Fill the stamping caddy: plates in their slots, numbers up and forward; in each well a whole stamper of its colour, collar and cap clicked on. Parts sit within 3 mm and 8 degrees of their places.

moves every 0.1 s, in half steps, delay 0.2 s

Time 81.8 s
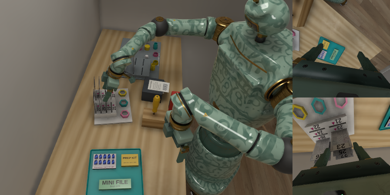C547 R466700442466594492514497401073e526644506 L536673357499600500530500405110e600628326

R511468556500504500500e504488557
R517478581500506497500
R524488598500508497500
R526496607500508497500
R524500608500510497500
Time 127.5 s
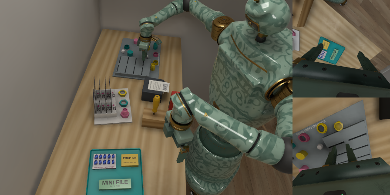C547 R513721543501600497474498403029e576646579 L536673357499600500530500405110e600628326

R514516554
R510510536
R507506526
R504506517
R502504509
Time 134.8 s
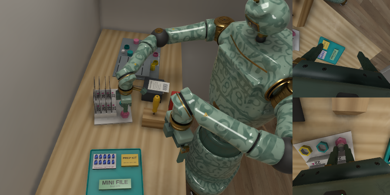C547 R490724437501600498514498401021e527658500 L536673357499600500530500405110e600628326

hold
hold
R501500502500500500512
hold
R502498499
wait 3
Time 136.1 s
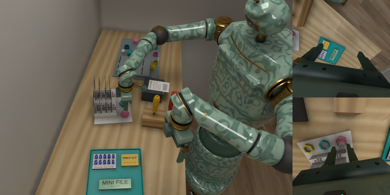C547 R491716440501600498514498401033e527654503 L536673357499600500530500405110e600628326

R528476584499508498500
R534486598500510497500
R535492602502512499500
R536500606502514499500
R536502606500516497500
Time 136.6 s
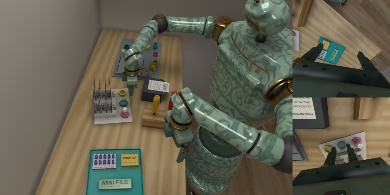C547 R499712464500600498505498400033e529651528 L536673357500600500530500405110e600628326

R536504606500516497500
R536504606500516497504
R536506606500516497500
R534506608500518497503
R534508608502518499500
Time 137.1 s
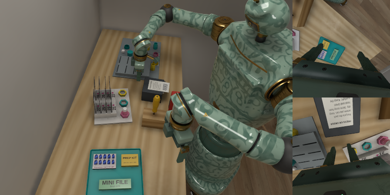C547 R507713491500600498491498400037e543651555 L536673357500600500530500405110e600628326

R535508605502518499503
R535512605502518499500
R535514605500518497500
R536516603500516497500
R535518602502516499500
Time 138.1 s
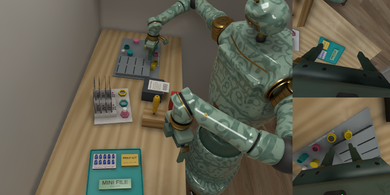C547 R526722551501600498459499409045e585643582 L536673357499600500530500405110e600628326

R527516580502508499500
R521512561e527498503
R515508542500502500500
R509504529
R507502518
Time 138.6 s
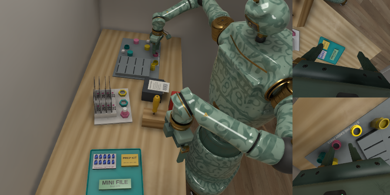C547 R531726568502600498455499411045e595640584 L536673357500600500530500405110e600628326

R505502509
hold
hold
R500498500
hold
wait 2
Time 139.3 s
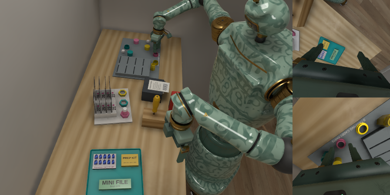C547 R532726570501600498455499411045e596640584 L536673357499600500530500405110e600628326

R500516500501500502500
R498534501
R500538503
R501532502
R503518500
hold
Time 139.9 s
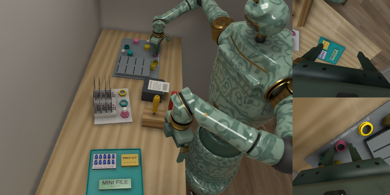C547 R532734571501600498455499411045e593641584 L536673357500600500530500405110e600628326

hold
R500498500500500500460
R500500500500500500460
R500500500500500500460
hold
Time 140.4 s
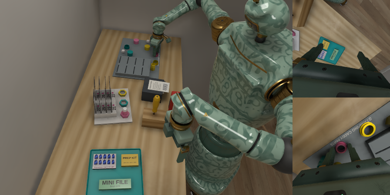C547 R532734571501600498455499411031e593642584 L536673357499600500530500405110e600628326

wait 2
R499480498
R498462494
R494454481
R487456466501496502500
R476460444501492502500
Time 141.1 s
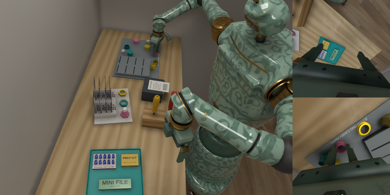C547 R531726568501600499455499411031e594640584 L536673357499600500530500405110e600628326

R466464424500490503500
R461468412498488504500
R462474406500486506500
R463480405500484506500
R462482404500482506500
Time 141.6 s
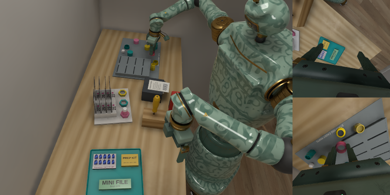C547 R522718548498600499464498407031e585642582 L536673357500600500530500405110e600628326

R462482404500482506500
R462484404500480506500
R466484402499480508500e430514465
R469486403499480508500e429508458
R471484401501480507500
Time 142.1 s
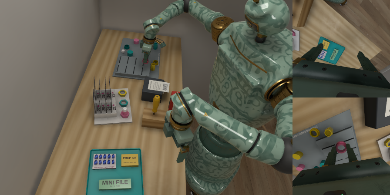C547 R511713518492600498483497401031e566648575 L536673357500600500530500405110e600628326

R472488400500478506500
R472488400498478507500
R474490399499480508500
R474490399499480508500
R475492400500480506500
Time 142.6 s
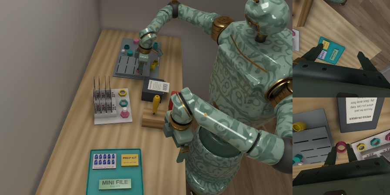C547 R504711493487599497501497400031e546651559 L536673357500600500530500405110e600628326

R475492400500482506500
R474494399499482508500
R474494399499482508500
R474496399500484506500
R475502400500486506500
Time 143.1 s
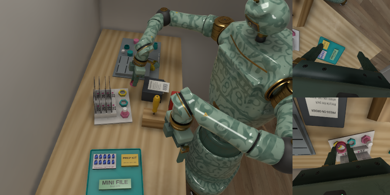C547 R497709462482598494521498402031e532652536 L536673357499600500530500405110e600628326

R476508405500486506500
R479516418498488504500
R484524435498492504500
R489528459
R494528481
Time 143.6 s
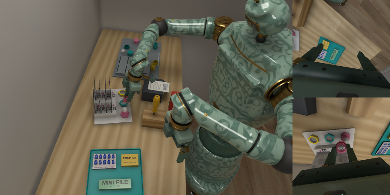C547 R491712440480598492530499405031e527654513 L536673357499600500530500405110e600628326

R498524494
R500518500
hold
hold
hold
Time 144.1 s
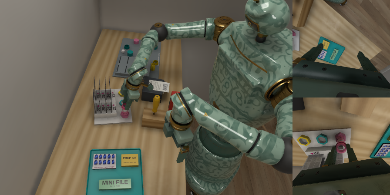C547 R491718438480598492531498405031e527657510 L536673357499600500530500405110e600628326

hold
R500500500
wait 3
R500508500
R498518501500498500500
R501516502
R503508500
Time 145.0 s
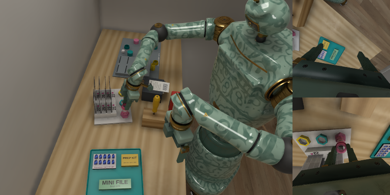C547 R490720438480598492531498405031e527658510 L536673357499600500530500405110e600628326

R503506500
R501506502
R498504501
R497502500
R497502497
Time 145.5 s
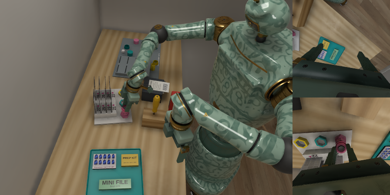C547 R490722438480598492531498405031e527659510 L536673357499600500530500405110e600628326

R496500498
R496502501502500490500
R496504501507500481500
R497504500507500478500
R499504498507500481500
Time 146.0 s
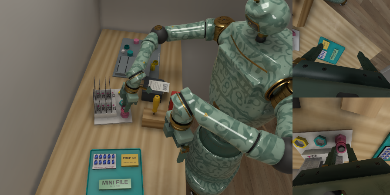C547 R489723437488599494531498405031e527659506 L536673357499600500530500405110e600628326

R500506500507500486500
R501508502505500490500
hold
R500508503500500497500
hold
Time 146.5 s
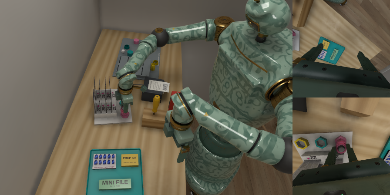C547 R489724437500600498531498405031e527658499 L536673357499600500530500405110e600628326

hold
R501502504499500508500
R503494503497502515500
R504484502494500518500
R504476502491500521500
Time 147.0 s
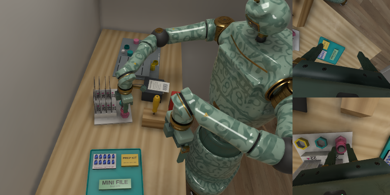C547 R489723437495600497531498405031e527658502 L536673357500600500530500405110e600628326

R504478502492500518500
R503486500495500512500
R502490499498500507500
R503494500500500506500
R503496500
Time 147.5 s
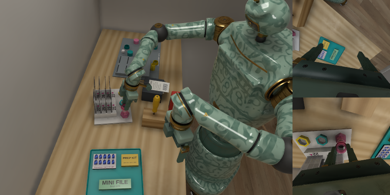C547 R490719438482598492531498405031e527657510 L536673357499600500530500405110e600628326

hold
hold
hold
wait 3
R503508500502500493500
R504516502504500486500
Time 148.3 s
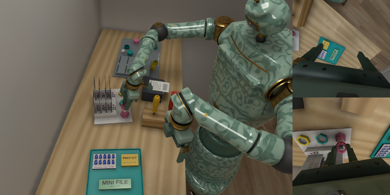C547 R490718438480598492531498405031e527656510 L536673357499600500530500405110e600628326

R504514502
R504506502
R503504503
R501504502
R500504500
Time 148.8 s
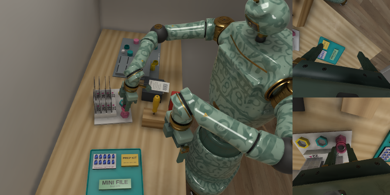C547 R491722438486599493531498405031e527658508 L536673357499600500530500405110e600628326

R499504498
R497502500
R496500498502500499500
R496502498504500489500
R496504501507500481500
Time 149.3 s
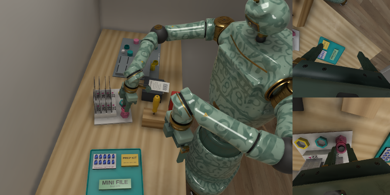C547 R490723438487599494531498405031e527658507 L536673357499600500530500405110e600628326

R498504501507500478500
R498502501507500481500
R500502500507500486500
R503504500505500490500
hold
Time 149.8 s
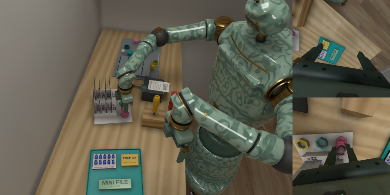C547 R489724438505600500531498405031e527657497 L536673357499600500530500405110e600628326

R501500502500500497500
hold
hold
R500512500
R501524502
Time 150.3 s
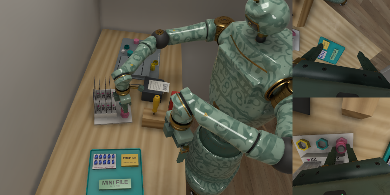C547 R490724438508600500531498405031e528657495 L536673357499600500530500405110e600628326

R500524503
R500524503
hold
hold
R500510503
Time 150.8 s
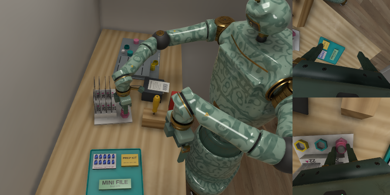C547 R490727437508600500531498405031e528658495 L536673357499600500530500405110e600628326

R500502503
R498492501
R498486501e500500503
R500486503
hold
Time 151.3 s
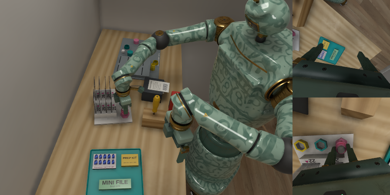C547 R490726437508600500531498405031e528658495 L536673357500600500530500405110e600628326

hold
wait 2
R500502500
R500506500501500502513
R498506501
hold
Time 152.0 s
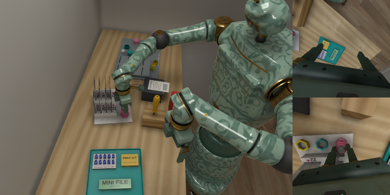C547 R490725437508600500531498405033e528659495 L536673357499600500530500405110e600628326

hold
hold
hold
R503480503
R504460507500502500500
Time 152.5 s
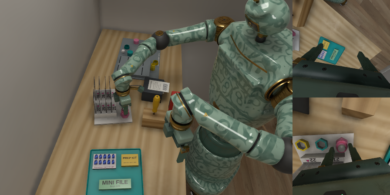C547 R490725438508600501531498405044e528659495 L536673357500600500530500405110e600628326

R502454524500504500500
R504460544500506500500
R506470571500510500500
R506476593501514502500
R508484604501518502500
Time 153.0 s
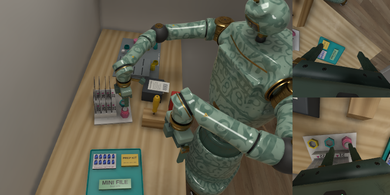C547 R490715450506600500525499403044e526653508 L536673357500600500530500405110e600628326

R509492608501522502500
R509496611503524503500
R509498611503526503500e532504596
R509500611503528503500
R509502611503528503500
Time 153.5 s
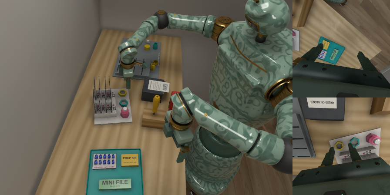C547 R492713477503600501506501400044e532651536 L536673357500600500530500405110e600628326

R507502610502528506500
R507502610502530506500
R509504611503532503500
R507504610503532503503
R507506610504530505500
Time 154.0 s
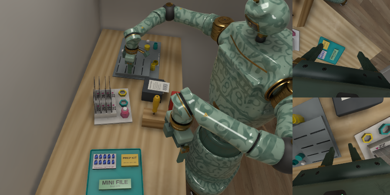C547 R494714511499600503474502403044e545650558 L536673357499600500530500405110e600628326

R507510610504530505504
R507512610502530506500
R506512608502532506500
R507512610504530505500
R507514610505530506500
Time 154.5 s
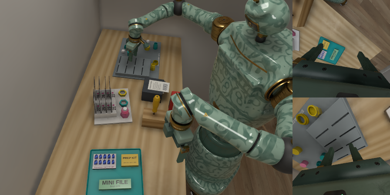C547 R495717541495600506447502415048e560649571 L536673357499600500530500405110e600628326

R509514608504528507500
R509514608502526506500
R507514610503526503500
R506514608503524503500
R506512608502522506500
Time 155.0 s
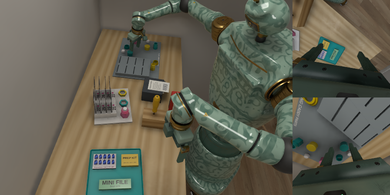C547 R497721569493599510428502430048e570648577 L536673357499600500530500405110e600628326

R508512607504520505500
R508512598503516503500
R506510584503512503500
R505508564501508502500
R504504544501504502500
